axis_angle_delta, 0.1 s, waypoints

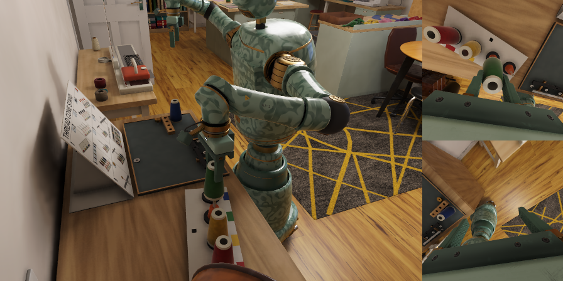R 360 -384 295, 0 0 -100, -34 -94 0, 110. L 413 519 193, 0 0 -100, 14 -99 0, 40. Base. Camera 581 1083 666, -23 -81 -54, -96 26 1

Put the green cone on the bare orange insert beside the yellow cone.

right position: 0.0 0.0 0.0
left position: 0.0 0.0 -0.4; rotation: -0.11 -0.94 -0.32 0.5; gripper: 0.1
base: 0.0 0.0 0.0
